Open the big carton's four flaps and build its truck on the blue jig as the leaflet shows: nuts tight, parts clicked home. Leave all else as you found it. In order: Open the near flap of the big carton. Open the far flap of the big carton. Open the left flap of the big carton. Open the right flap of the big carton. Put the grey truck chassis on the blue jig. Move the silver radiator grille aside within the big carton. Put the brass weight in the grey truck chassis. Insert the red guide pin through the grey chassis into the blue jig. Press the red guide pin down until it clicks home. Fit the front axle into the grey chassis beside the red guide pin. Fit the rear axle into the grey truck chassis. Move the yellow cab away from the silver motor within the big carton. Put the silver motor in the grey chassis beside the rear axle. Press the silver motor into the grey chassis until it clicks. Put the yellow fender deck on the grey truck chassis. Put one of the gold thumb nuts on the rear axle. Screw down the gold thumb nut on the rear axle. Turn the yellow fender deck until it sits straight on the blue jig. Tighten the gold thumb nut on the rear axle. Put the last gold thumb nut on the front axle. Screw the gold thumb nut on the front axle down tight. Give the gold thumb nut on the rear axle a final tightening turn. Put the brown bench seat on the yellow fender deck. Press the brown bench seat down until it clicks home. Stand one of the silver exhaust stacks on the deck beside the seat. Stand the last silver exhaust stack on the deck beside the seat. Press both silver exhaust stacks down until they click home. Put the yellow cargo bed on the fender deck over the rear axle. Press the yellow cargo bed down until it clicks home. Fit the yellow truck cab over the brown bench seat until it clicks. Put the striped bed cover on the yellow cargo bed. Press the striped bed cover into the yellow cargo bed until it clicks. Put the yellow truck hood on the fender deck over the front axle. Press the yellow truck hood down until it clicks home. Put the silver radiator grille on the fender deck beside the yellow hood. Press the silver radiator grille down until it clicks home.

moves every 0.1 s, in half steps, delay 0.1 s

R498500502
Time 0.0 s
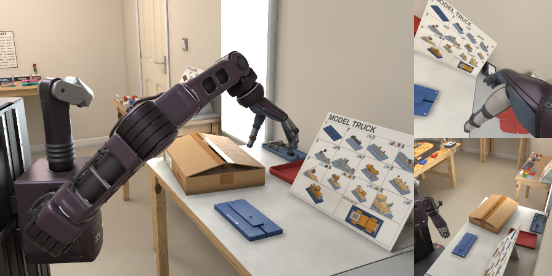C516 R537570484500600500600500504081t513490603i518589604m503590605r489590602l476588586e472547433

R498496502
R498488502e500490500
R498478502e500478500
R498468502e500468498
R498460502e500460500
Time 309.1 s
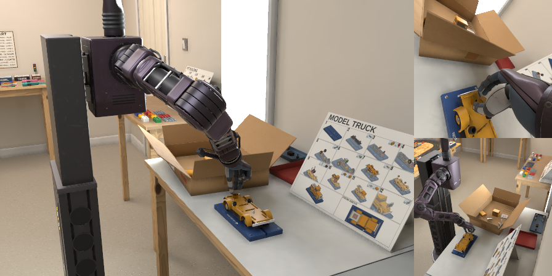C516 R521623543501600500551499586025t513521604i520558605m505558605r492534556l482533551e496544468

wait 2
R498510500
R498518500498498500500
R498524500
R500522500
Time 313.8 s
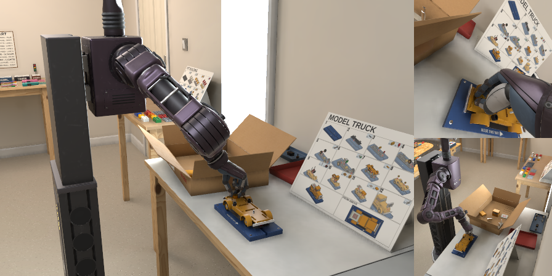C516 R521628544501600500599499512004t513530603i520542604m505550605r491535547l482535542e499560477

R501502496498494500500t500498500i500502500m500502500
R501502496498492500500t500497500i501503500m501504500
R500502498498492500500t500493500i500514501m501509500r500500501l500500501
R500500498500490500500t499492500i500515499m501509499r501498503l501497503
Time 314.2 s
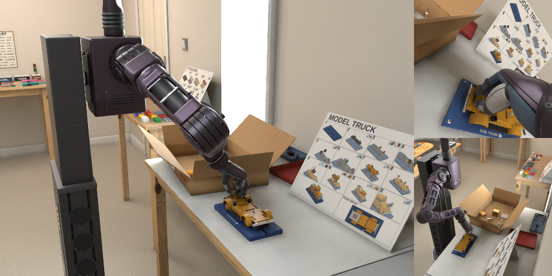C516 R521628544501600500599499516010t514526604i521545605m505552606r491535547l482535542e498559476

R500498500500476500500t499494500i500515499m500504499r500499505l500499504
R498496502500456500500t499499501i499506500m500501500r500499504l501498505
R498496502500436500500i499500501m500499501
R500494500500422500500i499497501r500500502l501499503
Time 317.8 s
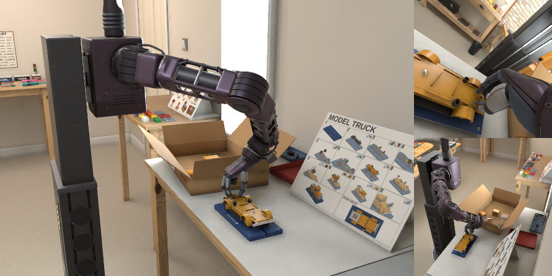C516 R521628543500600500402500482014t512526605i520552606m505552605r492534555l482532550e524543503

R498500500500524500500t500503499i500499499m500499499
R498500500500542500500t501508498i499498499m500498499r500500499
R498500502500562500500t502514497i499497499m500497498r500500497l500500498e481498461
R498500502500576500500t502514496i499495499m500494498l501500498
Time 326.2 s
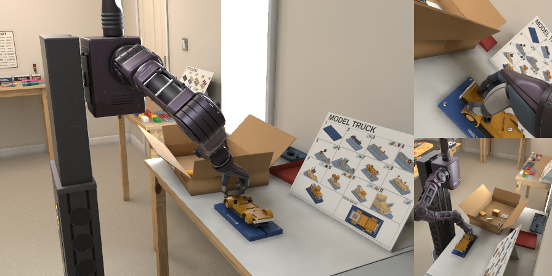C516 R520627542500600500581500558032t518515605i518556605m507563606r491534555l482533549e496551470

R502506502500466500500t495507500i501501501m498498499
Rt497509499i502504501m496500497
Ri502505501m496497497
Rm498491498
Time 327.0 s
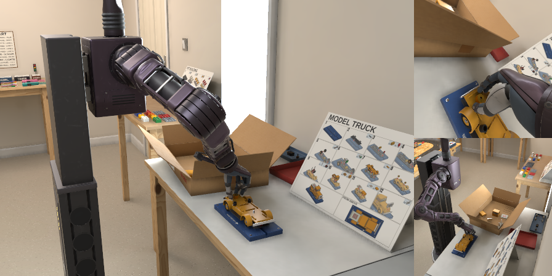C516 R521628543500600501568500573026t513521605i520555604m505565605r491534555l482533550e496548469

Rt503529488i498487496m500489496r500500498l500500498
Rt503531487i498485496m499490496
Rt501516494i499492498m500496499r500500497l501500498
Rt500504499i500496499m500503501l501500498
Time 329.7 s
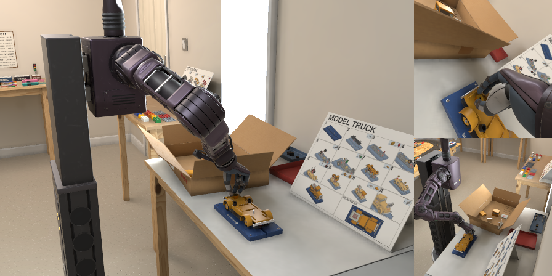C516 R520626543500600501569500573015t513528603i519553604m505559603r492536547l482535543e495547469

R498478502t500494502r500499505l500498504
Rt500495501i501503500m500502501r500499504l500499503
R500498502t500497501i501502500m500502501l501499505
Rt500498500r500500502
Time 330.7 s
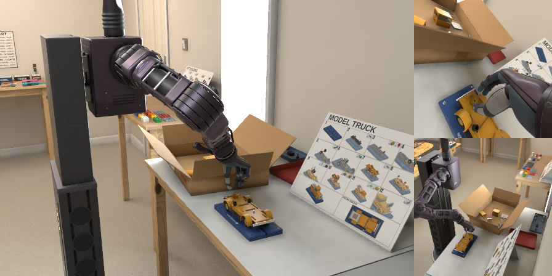C516 R520621543500600501568500573025t512521604i520558605m505558605r492534555l482533550e495544468

Rt524512498i501519500m500510502r500499506l500500501
Rt540529488i502543492m500536502r499505527l500500512
Rt540545474i502550483m499558489r495539545l494518534
Rt519552463i501541480m498556481r494583525l485553532
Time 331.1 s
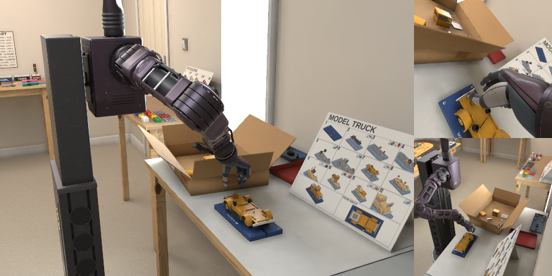C516 R520621543500600501568500573034t543536600i522586604m505579609r490533571l482532556e495544468

Rt497543467i500524482m498537480r495579505l484566512
Rt490526479m499516487l486553491
Ri500505494m500506494l496523488
Rt494504498r499508492l500508494
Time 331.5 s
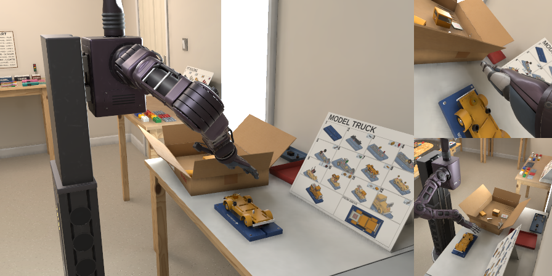C516 R520621543500600501568500573025t551585563i522619583m504627588r486615588l466597577e495544468

R502486512496504503500m500502498l501504496
R505462528493508507500l501504496
R509440551491514516500e539504528
R513432571488518522500
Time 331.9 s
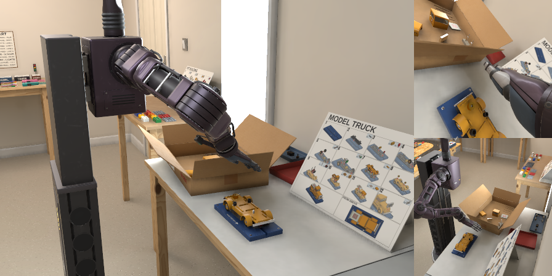C516 R521616546496600498571504570025t546587563i522620581m504629585r485622582l466603572e496545469

R514430581486520527500
R515430585485520529500
R515434583484520527500e584490597
R512444581484520527500e581464601
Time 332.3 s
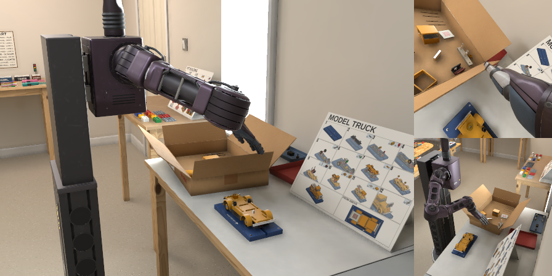C516 R523601563476597490578525558025t546587563i522620581m504629585r485622582l467603571e511548483

R514460581486522527500e568454600
R514476581489522528500e554458600
R514496581491522528500e541466596
R512512581491522530500e532476598
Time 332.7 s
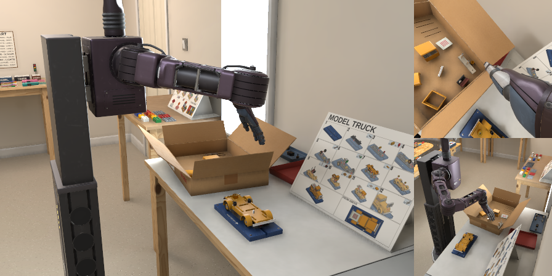C516 R526594579456589487578546542025t546587563i522620581m504629585r485622582l467603571e525540504

R514524581491522530500e524484599
R514532579493520528500e515490599
R513538571494520525500e509492588
R510540557495516519500e503494575
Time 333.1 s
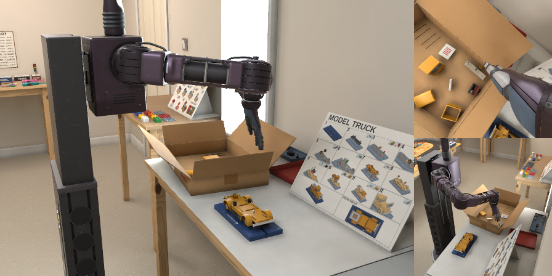C516 R528599596435576489571565527025t546587563i522620581m504629585r485622582l467603571e531537525

R507534537498512513500e499500553
R501516518e498496525
Re499494508
hold
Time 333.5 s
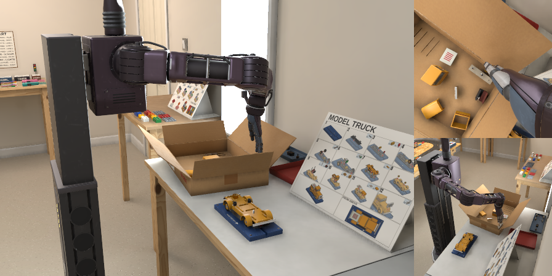C516 R529605602429570493567571521025t546587563i522620581m504629585r485622582l467603571e531536537

hold
R498500500
hold
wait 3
R496498501
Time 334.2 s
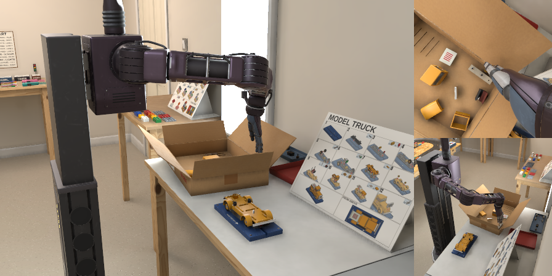C516 R529605602429570493568571521025t546587563i522620581m504629585r485622582l467603571e531535537

hold
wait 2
R496526499500500498500
R494552499
R492560499499498496500
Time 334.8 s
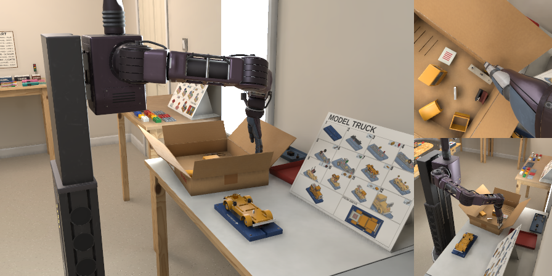C516 R529608602430571493568570521025t546587563i522620581m504629585r485622582l467603571e531536537

R494552501
R496546501501500496500
R498540502
R496534503
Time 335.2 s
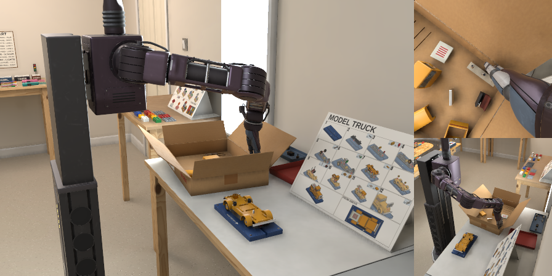C516 R529619602431572493569569522025t546587563i522620581m504629585r485622582l467603571e529543539

R496530503
R498524502
R498518502
R496510503
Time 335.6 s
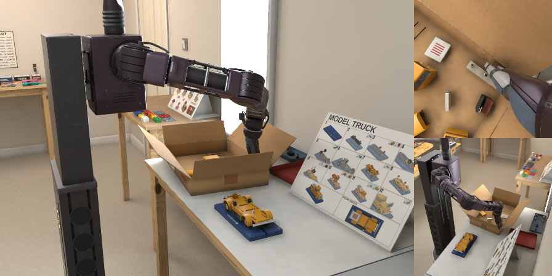C516 R529625602431572493569569522025t546587563i522620581m504629585r485622582l467603571e528547540

R496504503
hold
R498500500
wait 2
R495498509
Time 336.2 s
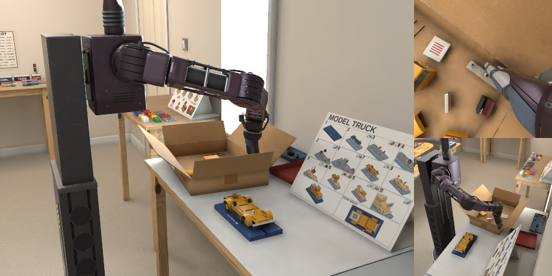C516 R529626602431572493570568522025t546587563i522620581m504629585r485622582l467603571e528548541

R493498517e499496518
R490498524498500502500
R490496526
R492496524499500504500
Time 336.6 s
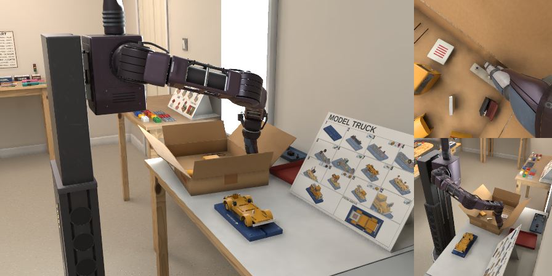C516 R528626606430571492569569521025t546587563i522620581m503629585r485622582l467603571e528548544

R492496524499500506500
R492494524497502509500
R490494524498502511500
R490496524499502508500
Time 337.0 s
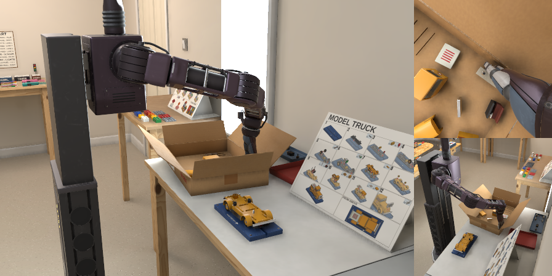C516 R526625611427568492565573520025t546587563i522620581m503629585r485622582l467603571e526549549

R490496524
R490496524500500502500
R490498524
R490500524
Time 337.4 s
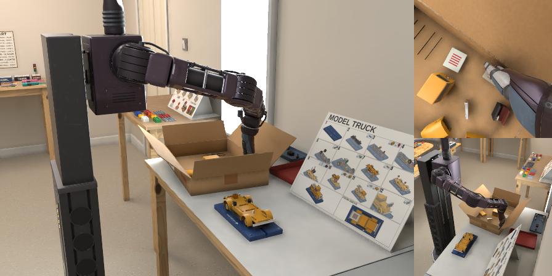C516 R525624615424565492563575520025t546587563i522620581m503629585r485622582l467603571e525551554

R490500526
R490500524500500498500
R492502524499500494500
R492502522501498494500
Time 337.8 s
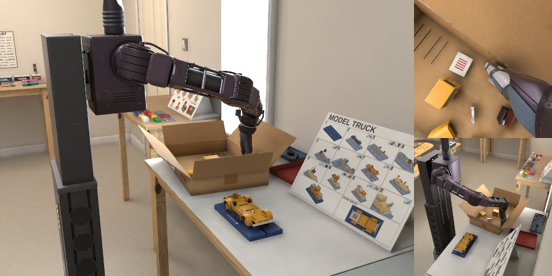C516 R523625620425565492563575519025t546587563i522620581m503629585r485622582l467603571e523552558

R492502522501498494500
R492502522
R491500520501500496500
R494500513
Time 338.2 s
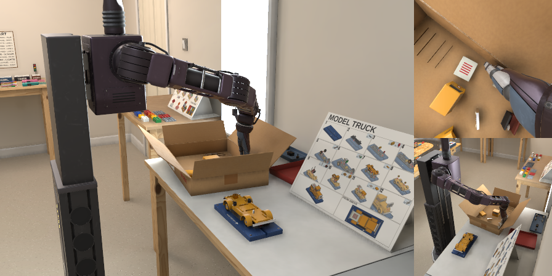C516 R522625625427568491566573520025t546587563i522620581m503629585r485622582l467603571e521552563

hold
R496500501
hold
hold
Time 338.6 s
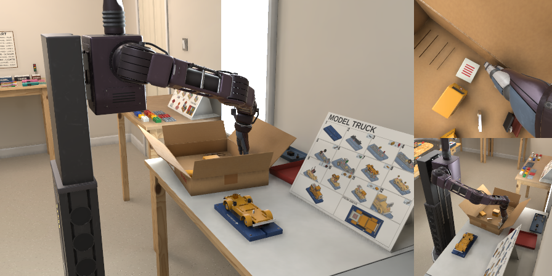C516 R521626626428569492566572521025t546587563i522620581m503629585r485622582l467603571e520552564

hold
R500484498500500498500e508480497
R501466494499500496500
R503452483499498496500
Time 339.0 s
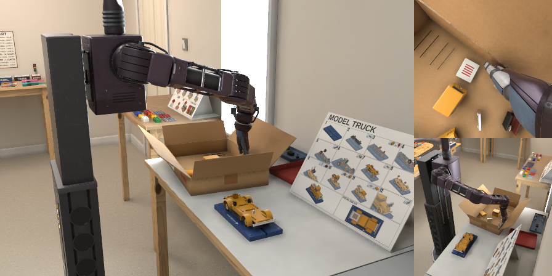C516 R522623626429569492567571520025t546587563i522620581m504629585r485622582l467603571e521551563

R504446475499496496500
R505444471497496496500
R505450473
R503468483
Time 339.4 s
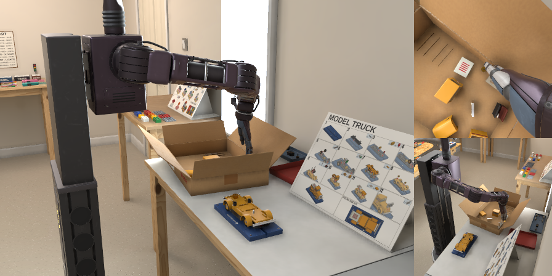C516 R523613620431572490569569521025t546587563i522620581m504629585r485622582l467603571e525542557

R499486494
hold
hold
R498500500500500498500
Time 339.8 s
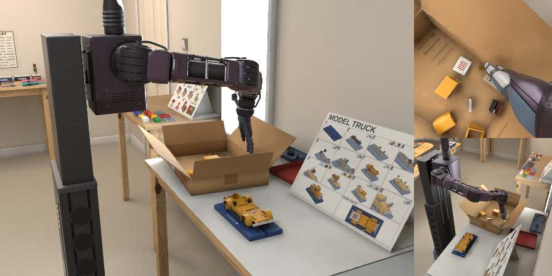C516 R523610619431571489569570521025t546587563i522620581m504629585r485622582l467603571e527540555

hold
hold
hold
R491514516509490496500
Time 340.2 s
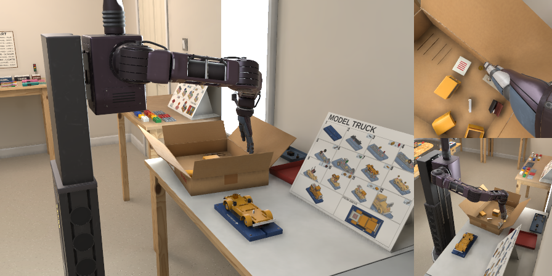C516 R523610619431572489569569521025t546587563i522620581m504629585r485622582l467603571e527540555

R485528529517480495500
R482538534521478492500
R485542531519480493500
R489542520513486496500
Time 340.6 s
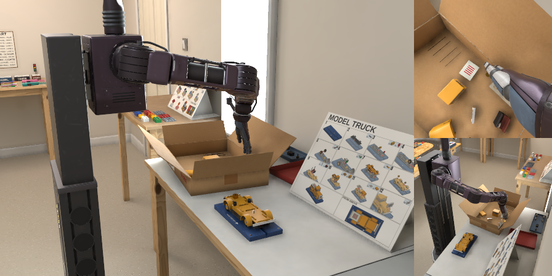C516 R521616624435576489568563537025t546587563i522620581m504629585r485622582l467603571e526544556

R494540511
R496536503
R498532500502500498500e493514507
R498524500
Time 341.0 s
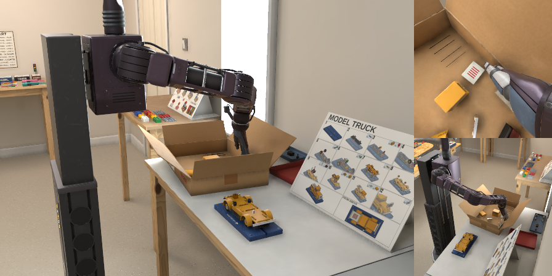C516 R520625626437577490567561543025t546587563i522620581m504629585r485622582l467603571e523550558

R498516500
R498510500
R498506500
hold
